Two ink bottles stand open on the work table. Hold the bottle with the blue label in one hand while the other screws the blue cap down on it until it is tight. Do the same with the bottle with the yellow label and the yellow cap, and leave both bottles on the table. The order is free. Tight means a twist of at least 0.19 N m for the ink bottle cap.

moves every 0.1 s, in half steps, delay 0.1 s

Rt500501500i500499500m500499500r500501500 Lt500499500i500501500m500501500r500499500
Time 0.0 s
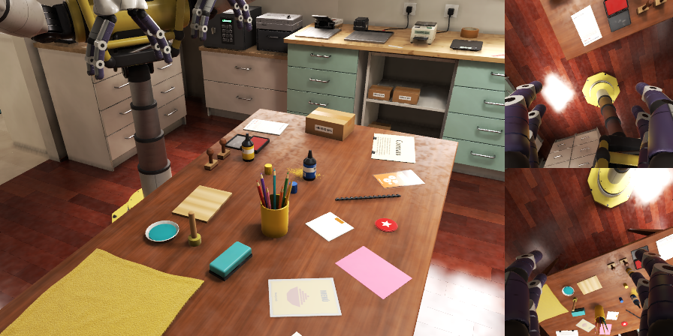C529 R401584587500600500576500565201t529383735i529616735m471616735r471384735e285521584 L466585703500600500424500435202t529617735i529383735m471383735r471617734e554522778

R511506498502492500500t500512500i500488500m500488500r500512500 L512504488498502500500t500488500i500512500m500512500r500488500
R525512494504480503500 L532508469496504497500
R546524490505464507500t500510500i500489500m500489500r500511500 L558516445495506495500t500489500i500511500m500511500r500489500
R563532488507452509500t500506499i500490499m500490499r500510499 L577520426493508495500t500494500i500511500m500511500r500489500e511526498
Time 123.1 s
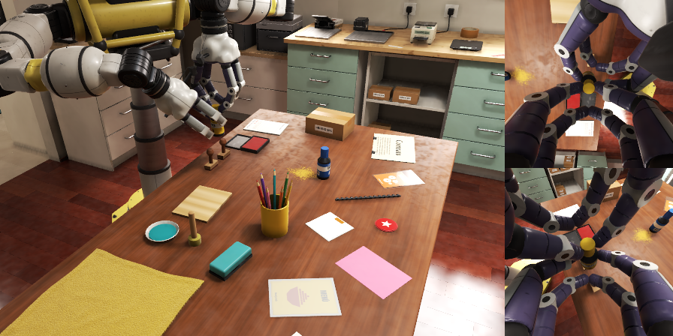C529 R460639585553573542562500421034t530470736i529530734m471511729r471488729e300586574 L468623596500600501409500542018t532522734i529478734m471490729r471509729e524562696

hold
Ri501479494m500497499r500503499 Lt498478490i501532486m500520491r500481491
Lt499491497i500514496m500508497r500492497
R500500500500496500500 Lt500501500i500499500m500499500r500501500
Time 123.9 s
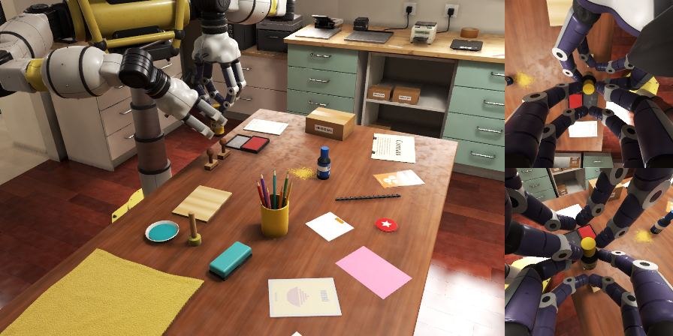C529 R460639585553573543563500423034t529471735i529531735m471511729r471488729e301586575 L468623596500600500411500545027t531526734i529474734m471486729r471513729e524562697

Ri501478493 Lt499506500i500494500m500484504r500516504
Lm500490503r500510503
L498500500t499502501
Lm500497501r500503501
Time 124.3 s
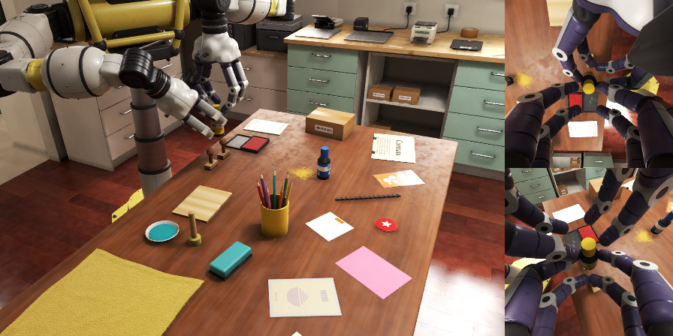C529 R460639585553573543563500423034t529471735i529531735m471511729r471488729e301586575 L468623596500600500411500545041t530533734i529466734m471469734r471531734e524562697

Lt499502501
L500498500t499506501i500497500m500495500r500505500
L504482503t499508501i500496500r500505500
L507458505t500508501m500496500e501458506
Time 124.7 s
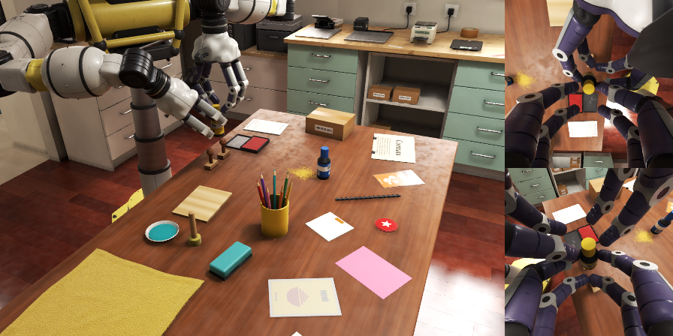C529 R460639585553573543563500423034t529471735i529531735m471511729r471488729e301586575 L468623595500600500411500545044t529534734i529465734m471465734r471535734e524562697

L520430513t500506500e509426520
L536414524t501500500e517426529
L559428538t500497499e534434548
R502502500500502500500 L577454551t500497500e548450563
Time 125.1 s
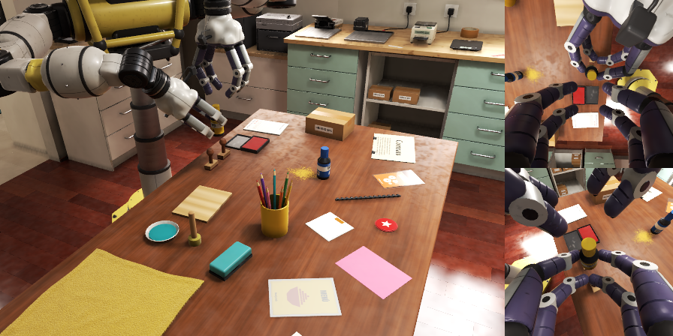C529 R460639585553573543563500423034t529471735i529531735m471511729r471488729e301586575 L475607600501600499411501546052t529540735i529462734m471463734r471538734e528548703

R508500501500508500500 L589474562t500498500
R516498503500514500500 L590484566
R526496502500522500500 L591488564
R534498502500528500500 L591490562
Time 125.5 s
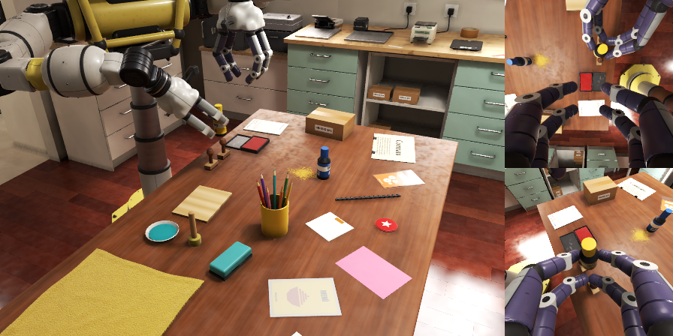C529 R463639585556573538556500417034t529471735i529531735m471511729r471488729e300585574 L493602613500600498411501546050t529538735i529462734m471463734r471538734e541545719

R542496505500536500500 L593490564
R550494506500540498500e502462498 L591490564e543500572
R554494505498544498500e512452498 L591490564e537488571
R554494505498546498500 L592488566e532468578
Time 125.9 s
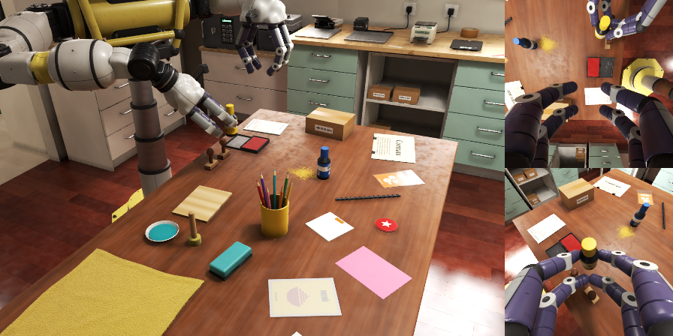C529 R472639585563574524534501406034t529471735i529531735m471511729r471488729e301580574 L509600625500600498411501546050t529538735i529462734m471463734r471538734e548546731

R556492507498546500500 L583488561e527476571
R556494507498544500500 L571490550e523492559
R556502505498544500500 L553494537
R554514505498542498500 L540496527
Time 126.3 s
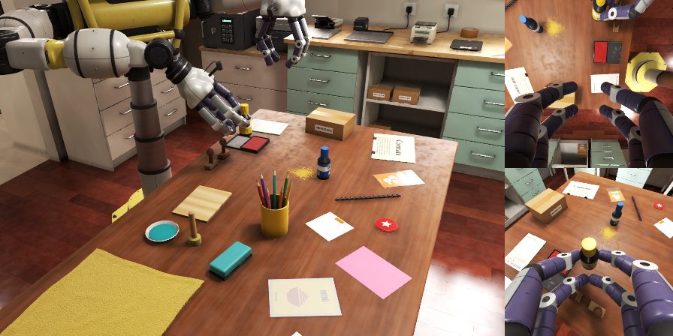C529 R485638585567574499498501400034t529471735i529531735m471511729r471488729e311568576 L526598638499600499411500546050t529538735i529462734m471463734r471538734e556543750

R537536506498530498500 L520496515
R520562503498516498500 L507500505
R504580499498506500500
R500584498 L498500498502500498500
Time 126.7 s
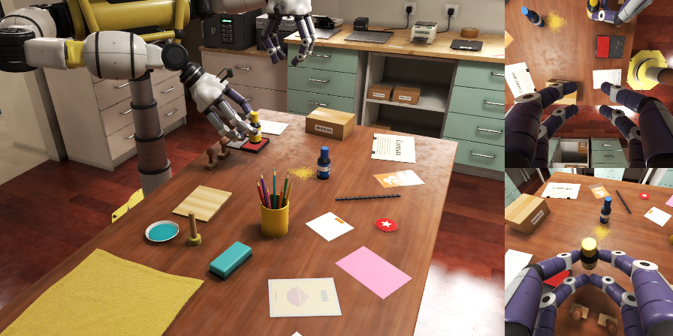C529 R491647586567574489484501401034t529471735i529531735m471511729r471488729e318569577 L529598640500600499411500546050t529538735i529462734m471463734r471538734e556543752

R500574500
R498562500
R498546498
R498534500 L500500500
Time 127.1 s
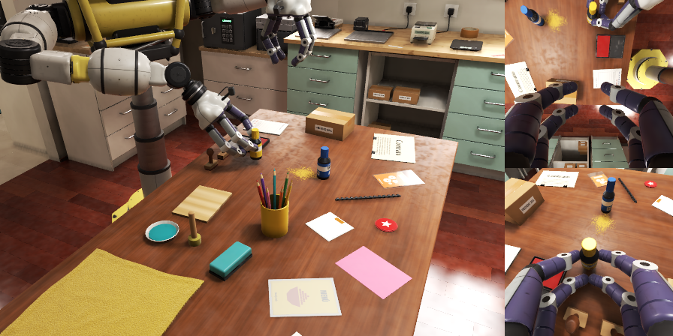C529 R491663586567574489484500401034t529471735i529531735m471511729r471488729e320580578 L529598640500600500411500546050t529538735i529462734m471463734r471538734e556543751

R500518500
R498512500
R498508500
Rt501514495i499481494
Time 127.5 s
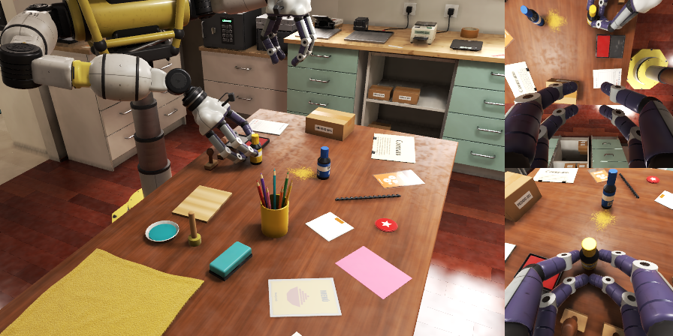C529 R491665586567573489484500401034t529471735i529531735m471511729r471488729e320581578 L529598640500600500411500546050t529538735i529462734m471463734r471538734e556543751

Rt500506498i500492498m500499500r500501500
R500504500t500499500i500501500m500501500r500499500
Rt500497500i500503500m500503500r500497500
Rt500495500i500504500m500505500r500495500
Rt500487499i500513499m500521503r500480503
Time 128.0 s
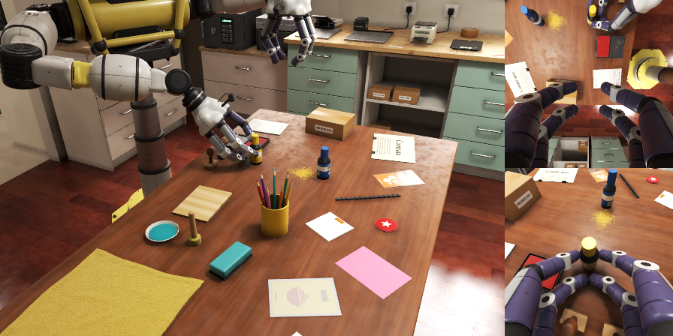C529 R491666586567573489484500401039t529469735i529534736m471512729r471486729e320582578 L529598640500600500411500546050t529538735i529462734m471463734r471538734e556543751

Ri500511499m500524504r500477504
Rt500493499i500506499m500522504r500479504 L500500500
Rt500499500m500514503r500486503
Rt500501500i500498500m500510503r500490503
